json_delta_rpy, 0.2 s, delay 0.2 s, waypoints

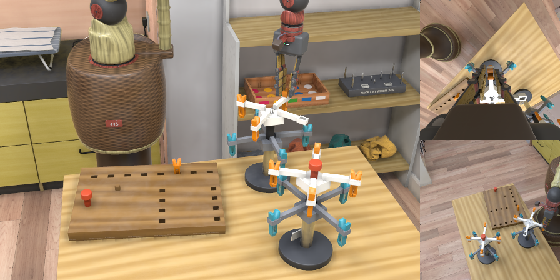R 471 565 272, 3 -2 -100, 58 81 1, 22. Camera 1973 252 1059, -84 5 -54, 6 100 0

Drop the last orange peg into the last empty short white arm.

{"arm": {"position": {"x": 0.0, "y": 0.0, "z": 10.0}, "grip": 0.20}}
